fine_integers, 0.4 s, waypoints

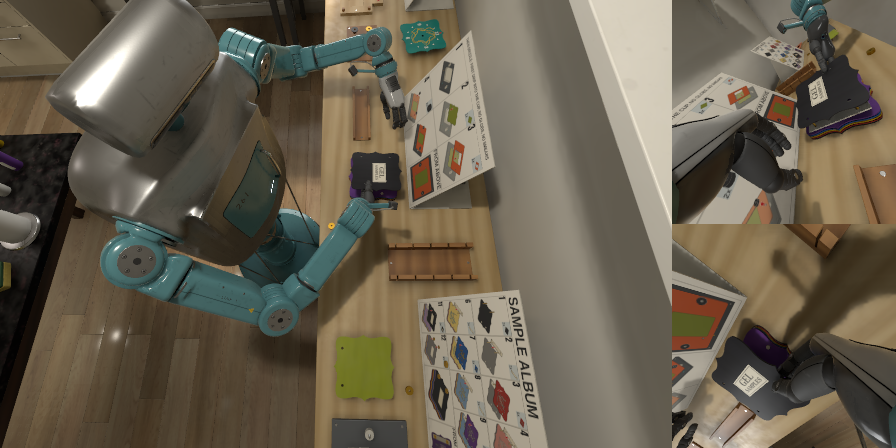R 386 169 899, -18 95 -25, 7 -24 -97, 0, tips 15 43 124, 21 53 125, 3 53 125. L 392 404 911, 13 -12 -98, -72 68 -17, 33, tips 15 -23 124, 21 -71 125, 4 -71 125. Base. Camera 472 -216 1718, -16 28 -95, 94 32 -6
38618,16946,89944,-18110,-1953,1166,0,1514,4268,12370,2092,5339,12494,334,5334,12465,39158,40352,91131,-12141,28101,-2448,3282,1518,-2327,12424,2085,-7110,12545,403,-7109,12508,0,0,0

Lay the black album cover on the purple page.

38179,17062,88941,-18058,-2232,966,0,1850,7556,10484,1914,3056,11298,467,4224,11869,39166,40300,91169,-12141,28100,-2456,3308,1531,-2304,12427,2082,-7118,12542,406,-7118,12504,2,1,-3
